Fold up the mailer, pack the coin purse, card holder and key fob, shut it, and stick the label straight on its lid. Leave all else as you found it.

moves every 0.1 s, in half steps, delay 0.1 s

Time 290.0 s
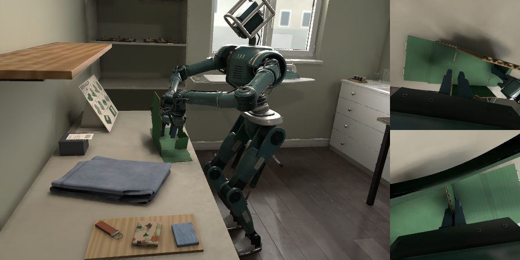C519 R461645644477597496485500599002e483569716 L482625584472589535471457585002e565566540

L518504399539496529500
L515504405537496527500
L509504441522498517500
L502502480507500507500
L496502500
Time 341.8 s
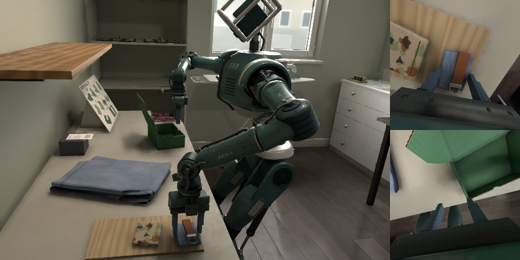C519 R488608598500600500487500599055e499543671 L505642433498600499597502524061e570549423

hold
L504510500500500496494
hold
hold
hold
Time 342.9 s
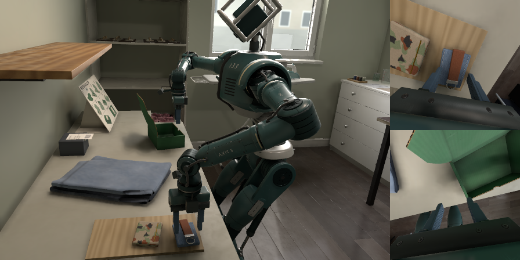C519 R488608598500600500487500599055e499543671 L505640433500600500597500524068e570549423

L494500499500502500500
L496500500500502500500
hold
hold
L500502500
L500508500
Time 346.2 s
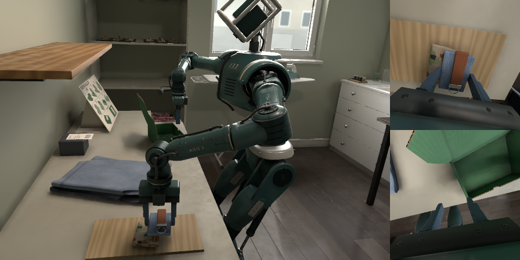C519 R487608598500600500487500599055e499544671 L478635432501600501600499499064e551555425

L476534499500506502539
L496528500
hold
hold
hold
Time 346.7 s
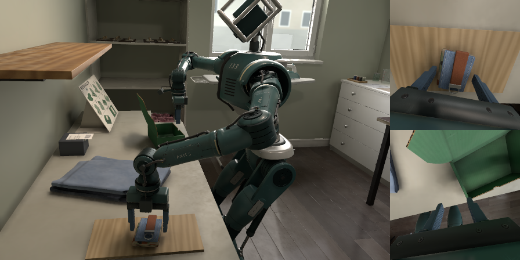C519 R488608598500600500487500599055e499544671 L477639432500600500600500498098e547558426

hold
L500502500
L500508500
L500516500
L502522500
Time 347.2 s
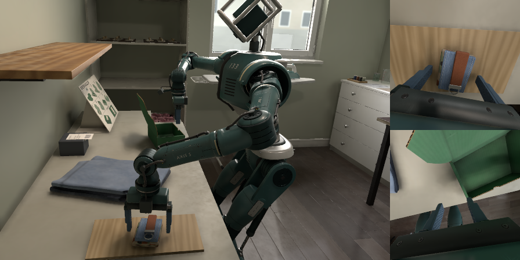C519 R488608598500600500487500599055e499544671 L477641432500600500600500498103e547558427

L502522500500500500494
L500512500
hold
L500500500500500500494
hold
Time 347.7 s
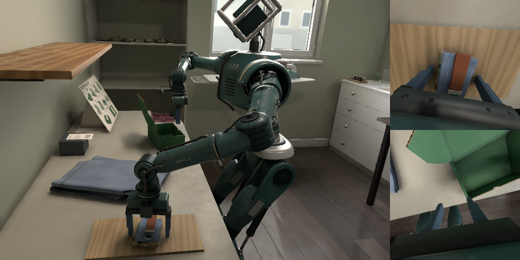C519 R488608598500600500487500599055e499544671 L477644432500600500600500498091e546559427

L500500500500500500494
hold
L500500500500500500494
hold
L500500500500500500494
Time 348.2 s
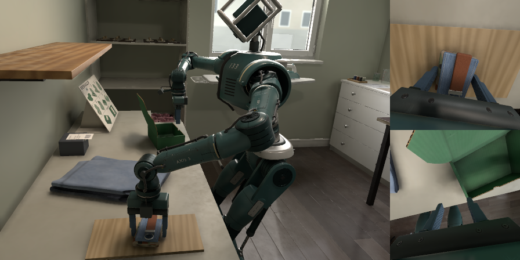C519 R488608597500600500487500599055e499544671 L477644432500600500600500498075e546559427

hold
L500500500500500500494
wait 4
L500456500
L500414500
L500394502
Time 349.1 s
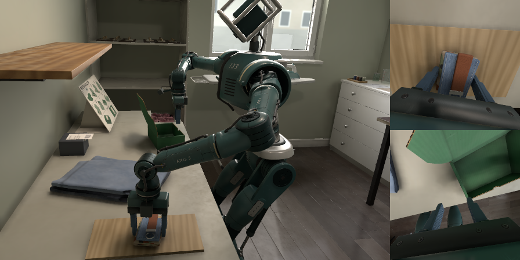C519 R487608597500600500487500599055e499544671 L477635432500600500600500498074e548556426

L501404506500498500500
L504420515500490500500
L509440525500480498500
L516462538500470498500
L518478551500462500500
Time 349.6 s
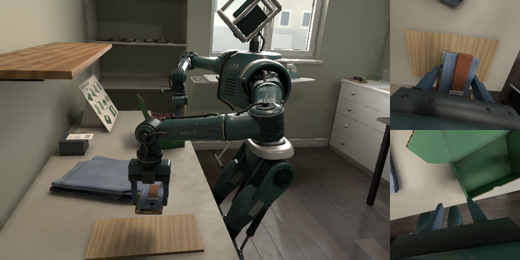C519 R488608597500600500487500599055e499544671 L479616436500600500600500508074e553551424

L521490557500456500500e510492497
L523494557500456500500e504490498
L523494559500456500500
L523494559500456500500
L523492559500456500500
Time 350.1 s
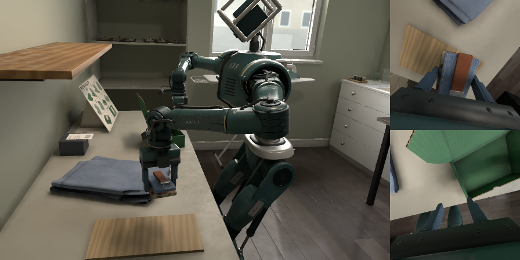C519 R488608597500600500487500599055e499544671 L485614451500600499589500547074e554550424

L523494559502456500500
L523494559502456500500
L523494559500456500500
L523494559500456498500
L523494559500456498500
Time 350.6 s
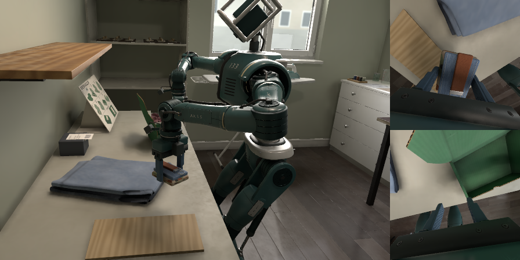C519 R488608597500600500487500599055e499544671 L491612467500600500563501578074e552551424

L523494559500456500500
L523494559500456500500
L523494559502456500500
L521492559502456500500
L521492557500456500500
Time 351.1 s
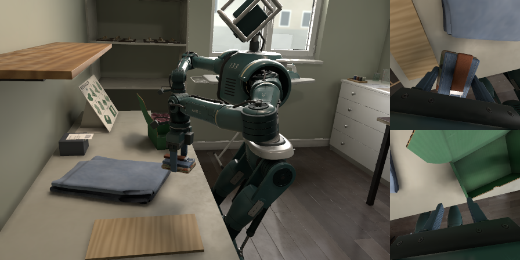C519 R488608597500600500487500599055e499544671 L497611483500600500526500596074e545553426

L523494557500456500500
L523494559500456500500e455506519
L522494555500458500500
L514496534500474500500
hold
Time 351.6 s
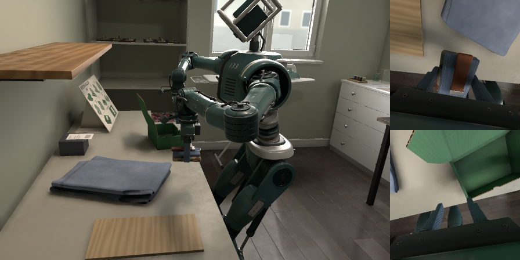C519 R487608598500600500487500599055e499544671 L503609498500600500488500599074e535555430

hold
hold
hold
B499498500
B498495501
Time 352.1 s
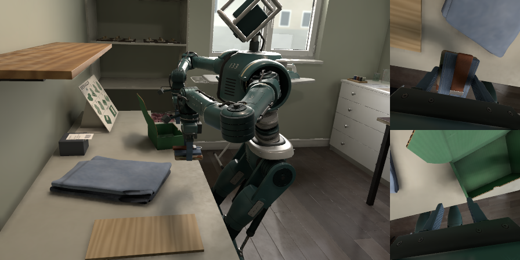C519 R488608598500600500487500599055e499544671 L503609499500600500487500599074e535555431

B497492503
B496490504
B495487504
B494483505
B493480506
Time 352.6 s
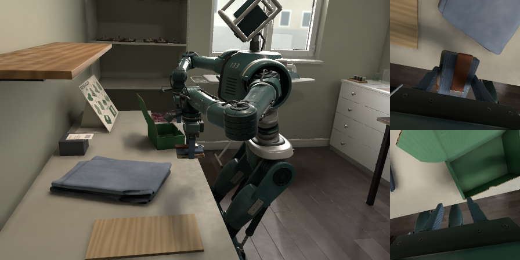C519 R489608603500600500485500599055e499544676 L505609504500600500485500599074e538555436

B492478507
B491475507
B490473508
B489471509
B488469509
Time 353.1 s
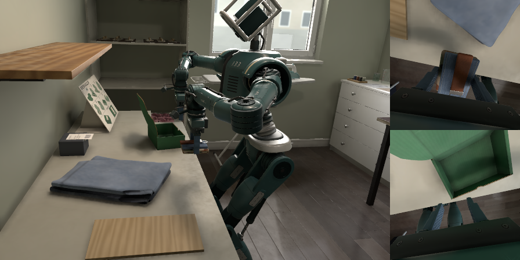C519 R490608615500600500483500598055e498544688 L510609516500600500483500598074e545555450

B487466510
B487464511
B487463511
B486463511
B485462512
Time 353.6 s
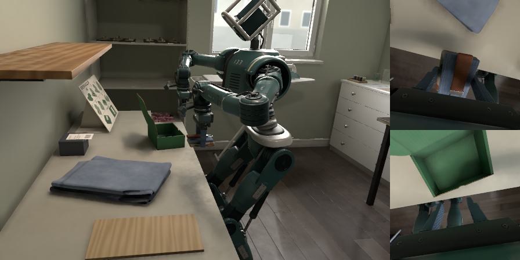C519 R492608632500600500479500598055e497544705 L516609534500600500479500598074e554555469

B485461512
B486460512
B486460512
B485460512
B485460512
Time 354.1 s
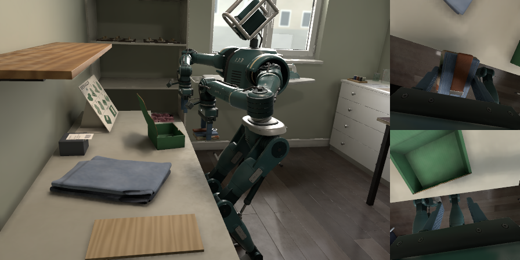C519 R494608650500600500474500597055e495544724 L522609554500600500474500597074e562555490

B485460512
B486461512
B486463511
B487464511
L500500500 B487465510
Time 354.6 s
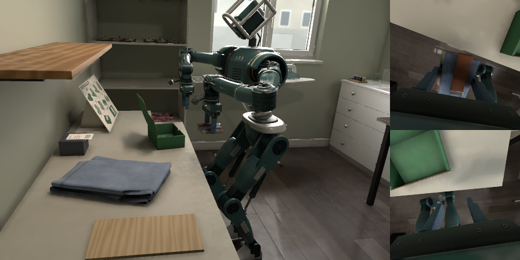C519 R494608668500600500470500595055e493544742 L527609573500600500470500595074e570555512

B488467510
B488469509
B489471509
B490473508
B491476507
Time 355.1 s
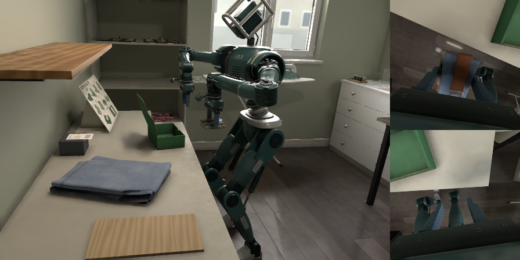C519 R494608684500600500467500594055e490544757 L530609590500600500467500594074e575555529

B492478507
B493481506
B494484505
B495487504
B496490503
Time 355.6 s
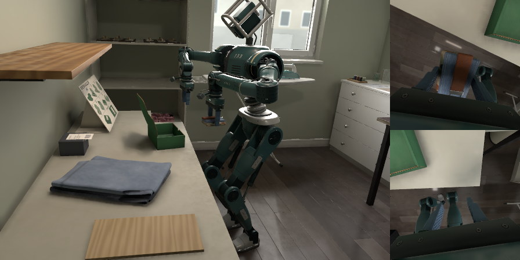C519 R494608691500600500465500594055e488544765 L531609598500600500465500594074e578555539

B497493502
B499496501
hold
hold
hold
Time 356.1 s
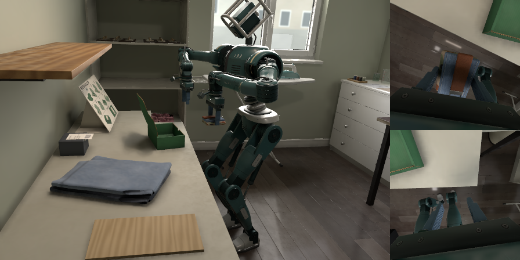C519 R494608693500600500465500593055e488544767 L532609600500600500465500594074e578555541

hold
R457486487486476500497 L461506520
R417472474472450501500 L421514537
R397468469466440500497 L402518547
R399468470466440502500 L404516547
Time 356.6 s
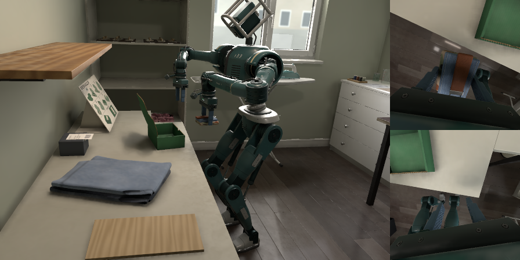C519 R477603688503598481435517574049e491543771 L516612607501600500465500594074e563559546

R399468468464438502497 L406516545
R403468466463438504500 L406516545
R415462454467442508497e474502467 L404516547
R431454439468444512500e468498452 L404516545
R445446423468446518497e464498445 L404516545
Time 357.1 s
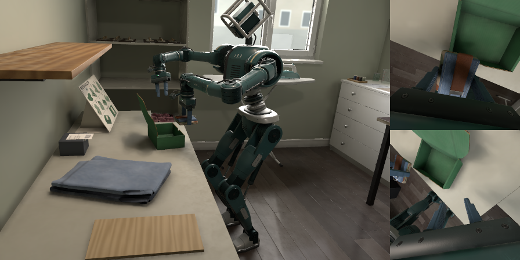C519 R455592675516588456407528522040e486545764 L490616619501600500465500594074e542563562

R458444414469450522500 L404516543
R462440411469450524500 L408522541
R465440409469450524500 L417532534e455506569
R465442407467452524500 L444558517e476518549
R468446414469456522500 L469582502e492530531
